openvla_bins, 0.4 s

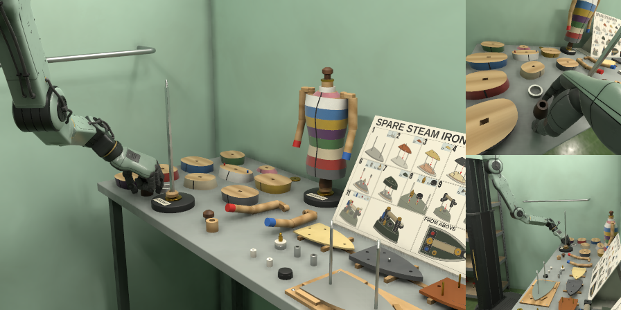R -260 101 1798, 5 77 64, 100 0 -8, 32, tips 19 21 149, 20 92 150, 8 52 89, -13 48 79. Base. Camera 598, -2 -96 -27

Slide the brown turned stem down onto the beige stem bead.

128 128 128 128 128 128 44 128 133 128 128 121 128 128 128 128 128 128 128 128 128 128
